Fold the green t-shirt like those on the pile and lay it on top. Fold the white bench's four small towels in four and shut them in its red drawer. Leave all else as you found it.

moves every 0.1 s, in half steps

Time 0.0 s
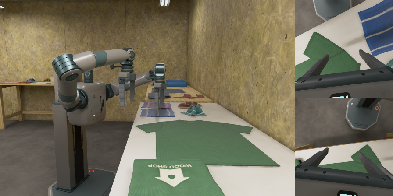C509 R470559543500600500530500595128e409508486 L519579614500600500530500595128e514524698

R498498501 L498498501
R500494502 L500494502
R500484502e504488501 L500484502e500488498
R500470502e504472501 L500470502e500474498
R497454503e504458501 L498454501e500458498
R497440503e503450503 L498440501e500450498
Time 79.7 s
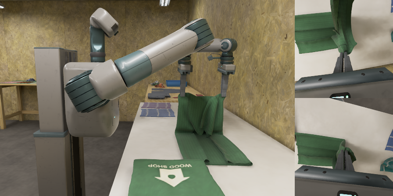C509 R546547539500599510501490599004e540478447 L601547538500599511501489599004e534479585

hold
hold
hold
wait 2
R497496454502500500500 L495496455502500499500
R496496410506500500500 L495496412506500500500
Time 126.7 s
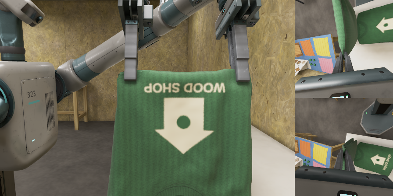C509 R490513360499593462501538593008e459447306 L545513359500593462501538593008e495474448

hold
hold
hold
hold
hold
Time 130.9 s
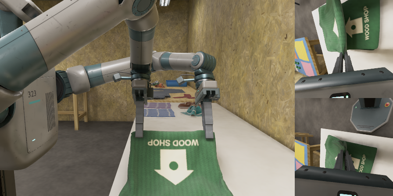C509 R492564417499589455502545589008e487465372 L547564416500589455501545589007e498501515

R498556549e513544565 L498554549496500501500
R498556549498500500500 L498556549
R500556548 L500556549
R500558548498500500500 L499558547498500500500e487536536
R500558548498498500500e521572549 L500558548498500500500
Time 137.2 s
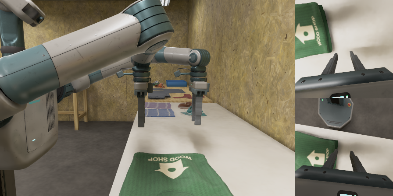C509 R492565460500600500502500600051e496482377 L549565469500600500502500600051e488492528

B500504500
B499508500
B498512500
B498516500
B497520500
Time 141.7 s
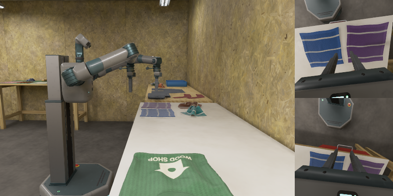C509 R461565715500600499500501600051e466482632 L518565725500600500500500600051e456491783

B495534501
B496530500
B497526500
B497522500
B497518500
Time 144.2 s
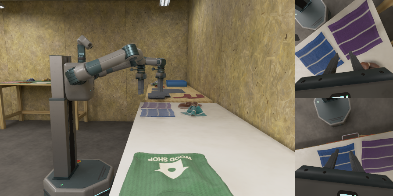C509 R485568699499600500538500593045e467484617 L527568734498600500547502588045e463497789

R567512420498532500500 L526514471500536500500e522516454
R568514424500534500497 L526512471500536500500
R567514428500534500500 L526514471500536500500
R569514431500534500500e502518468 L525516473500534500500
R570514435500534500500e502518476 L525518473498536500500
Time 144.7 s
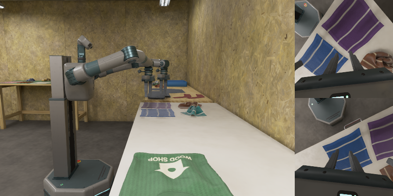C509 R500571684498600500560501580042e467488607 L533571729497600500568502573045e467501780

R569514437500536502500 L525516475498536500497
R571516439500538502500 L523518475498536500500
R573518440498540501500 L523518475500534500500
R572520442498542501500 L523522475500534500500
R572522444498542500497 L520526476500536500500
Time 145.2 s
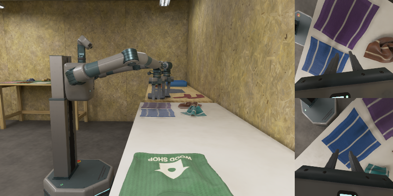C509 R516575671496600500580503561042e468493604 L539576723496600500585503553042e471505772

R571524448498542500500 L520532478498536500500
R572526450498542500500 L520534478498536500497
R571528454498542501500 L520540478498534500500
R570532458498544501500 L520544478500534500500e511534447
R569536462498542501500 L518548478500536500500
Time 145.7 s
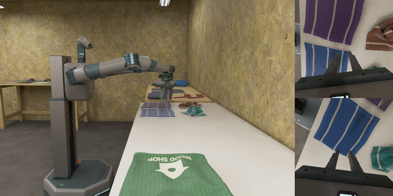C509 R532581661495600500594505533039e471500606 L544584719496600500595504529039e474512763

R566542467498542500500 L518550478498536500500
R562552474496540499500 L517552480498536501500
R557562479496538499500 L515552481498534501500
R546562489496530499500 L512544484498528500500
R533554492499524498500 L509534490500522500500
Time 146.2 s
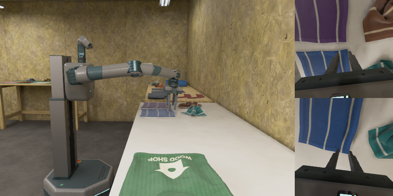C509 R546593656493600500600507505039e475512616 L548595714494600500600506504039e476520754

R517534496 L503518495
hold
L497498497500502498500
hold
hold
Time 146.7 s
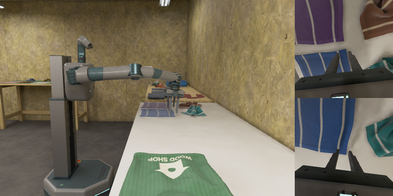C509 R548597655494600500600506499039e475516619 L549597713495600500600505498039e476522751

hold
R496506499 L496506501
R496514499 L494516500
R494526499 L492528498
R494532499 L490532498
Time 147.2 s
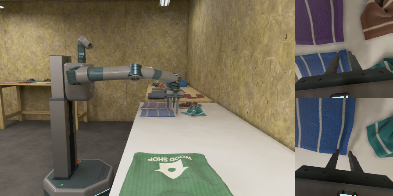C509 R548600655495600500600505499039e475517619 L549600713495600500600505499039e476523751

R494530499 L490530498
R494524499 L492522500
L494512500
hold
L496502499
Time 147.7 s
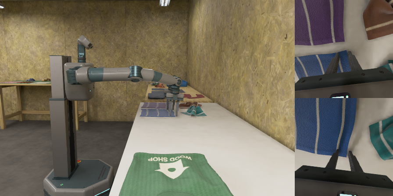C509 R548604655495600500600505499039e475520618 L548604713495600500600505499038e476526752

R496502499
hold
hold
R492500500500500500489 L492502500500500500489
R485500500500500500480 L485502500500500500480
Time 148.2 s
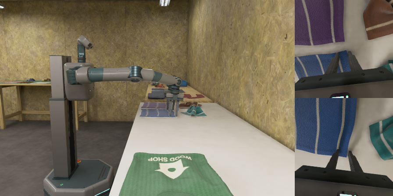C509 R548604655494600500600506499028e475520618 L548604713495600500600505498028e476526752

R484500500 L483502502e500496515
R484502500500500500491 L483502502498500500491
R481502501e499494496 L481502501
R481502501500500500495 L481502501500500500495
R484502500 L484502500500500500495
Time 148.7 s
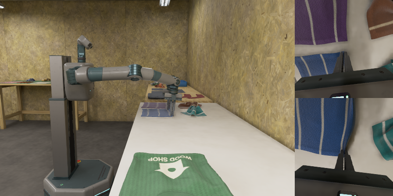C509 R545604655495600500600505498004e475517615 L545604713495600500600505498005e475524757

R488502499 L487502501
hold
hold
R494502500
hold
hold
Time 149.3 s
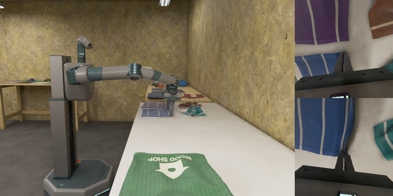C509 R544604655495600500600505498004e475516613 L544604713495600500600505499005e475524758

hold
hold
hold
R490484500500500494500 L491484502501500494500
R484464500499500487500 L483466502501500486500
R475448500499500481500 L475448502500500482500
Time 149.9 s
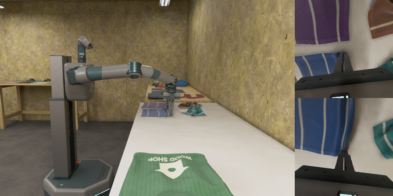C509 R543601655499600500600501498004e474513610 L543601713499600501600501499005e475522761

R468438502499500479500 L467440502499500479500
R460440502499500479500 L463442501499500481500e480450565
R456446501501500480500 L458446502499500481500e482450557
R452452500500500482500 L452450502499500481500
R448454501500500482500 L446454501499500479500
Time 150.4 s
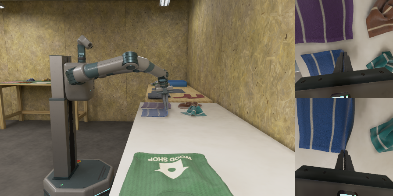C509 R534590655514599500599486498004e468498598 L535590713514599500599486499004e471510776

R442460502499500481500 L442460502499500479500
R437464503499500479500 L438464501499500481500
R434470502499500479500e468448469 L435470502499500481500
R434476502501500480500e469452474 L434476502499500481500
R432484501500500482500 L432484501499500481500
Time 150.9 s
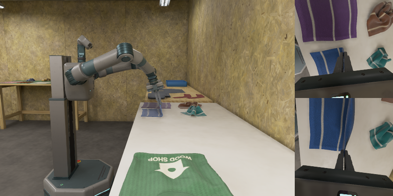C509 R522583655529596500596471498004e461486589 L522583714529596500596471499004e465503788

R431490503499500481500 L430490501499500479500e482482531
R429498503499500481500e485490478 L430496501499500479500e483484527
R431502503499500479500e492510473 L432502501499502479500
R434510502499500479500e498520475 L434512502500500482500
R435516502499500479500e503520486 L435518502500500482500
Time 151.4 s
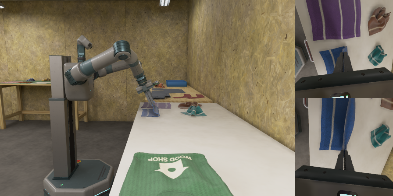C509 R507584656543590499590457499004e458483584 L507584714543590499590457499004e461500794

R440524501499500479500e507518496 L440524501500500482500
R442528502499500479500e514524503 L442528502499500479500
R448534503499500479500e520534509 L446534501499500479500
R452538502499500481500e525542515 L450538502499500479500
R458544502499500479500e530552520 L456544501499500479500
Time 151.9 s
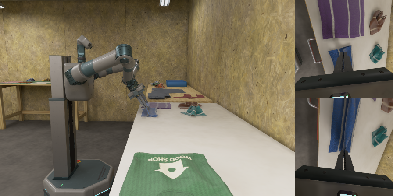C509 R496591656556583499583444499004e460488585 L496591714556583499583444499004e462505794

R463546501499500479500 L463546501499500479500
R469550500499500479500e533584515 L469550500499500479500
R475548502501500480500e530602503 L476548498500500482500
R485534502e520580501 L484534498500500485500
R492516500500500492500e511546499
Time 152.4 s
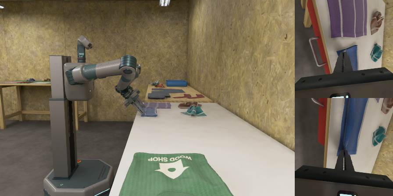C509 R491600656566575499575434499004e466505588 L491601714566575499575434499004e466517790

Re503518497
hold
R498498500500500498500
hold
hold
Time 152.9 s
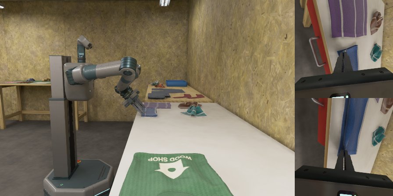C509 R491601656567574499574433499004e467507587 L491601714567574499574433499004e466518790

hold
hold
hold
L500498502
hold
hold
L498498501
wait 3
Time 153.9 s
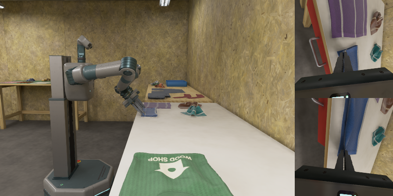C509 R491601656567574499574433499004e467507587 L491601714567574499574433499004e466518790

R500496500500500500510 L500496500500500500510
R502492500500500500518 L502492500500500500518
R504490501 L504490501
R502492500 L502492500
R490492500501500504500 L490492500501500504500
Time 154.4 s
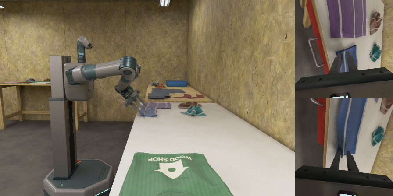C509 R492599656567575499575433499022e466506587 L492600714567574499574433499022e466517790

R473494500500500510500e496482499 L473494500500500510500
R461494500500500515500e495478497 L461492500500500515500
R454492503500500515500 L454492501500500515500
R454488503500500515500 L452490500500500515500
R458484502500500516505 L456486501500500516505
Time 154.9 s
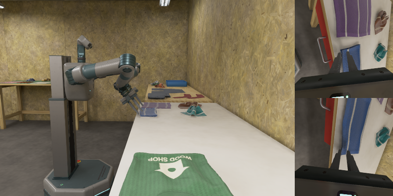C509 R484598656559581499581441499023e465502587 L484598714559581499581441499024e466514791

R473470500499500520500 L475470502501500519500
R492452500500500523507e469434476 L496452501502500523507
R513430499501500529500 L518430500501500529500
R527418499502500533503 L531418500502500533503
R539424500501500535500 L542422498500500535500
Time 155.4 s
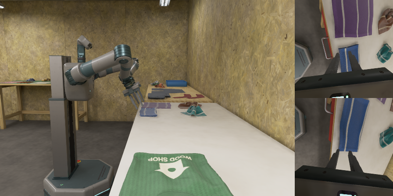C509 R485586656542591498591458499037e459489582 L485586715542591500591458498037e461502795

R547438501504500534500 L550438496500500535500
R555458501502500533500 L561458497500500533500e494476499
R564472500502500532500 L569474497500500531500e506490485
R577482499501500529500 L577482497499500529500
R587488497502500525500 L587486497500500527500
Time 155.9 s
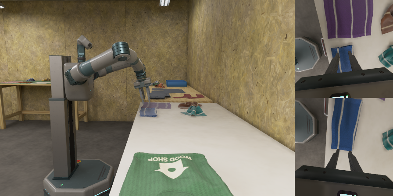C509 R498579656519598499598481498037e456485580 L500579714519598500598481499037e460496794

R597490498502500523500 L597490498500500523500
R604492497501500521500 L604492497501500521500
R594496497500500516500e535532550 L592494496500500516500
R573496498501500511500 L573496498501500511500
R544496499 L541498500501500504500
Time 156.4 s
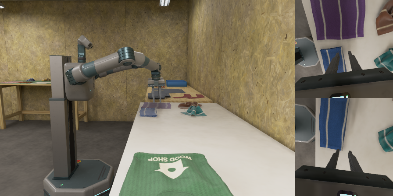C509 R518578656505600500600495498037e463491588 L519578714505600500600495498037e466501784

R519496499500500502500
L504496501
L500498500
hold
hold
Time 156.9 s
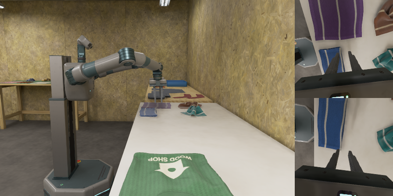C509 R519578655505600500600495498037e464492590 L520578714505600500600495499037e467502783

hold
hold
B500506500
B501516500
B502527499
B502538499
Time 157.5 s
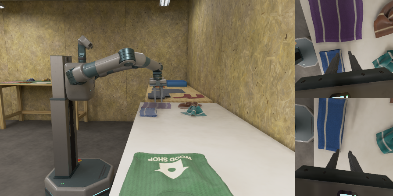C509 R520578661505600500600495498037e464492596 L521578719506600500600494498037e467502789

B502547500
B503554500
B503559499
R498498500 B504563499
B504565499
